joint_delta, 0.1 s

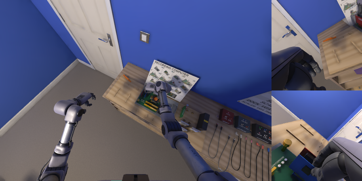R joints 28 -4 59 39 -69 -73, 575 -111 101, 6 12 -99, 41 90 14, 0, tips 15 43 123, 21 53 125, 5 52 125, -12 43 56, -28 40 50. L joints -8 30 123 31 -73 1, 432 342 246, 0 0 -100, -97 26 0, 32, tips 15 -23 124, 23 -71 125, 5 -70 125, -11 -40 66, -27 -38 59. Torso joints 776. Base. Head 0 66. Camera 220 0 926, 41 0 -91, 0 -100 0

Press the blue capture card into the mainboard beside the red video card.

R500505497518500488500t507537478i498476487m500480487r500500500l500499501 L500500500500500500500t501500500i500500500m500499500r500500500l500500500 B500500500
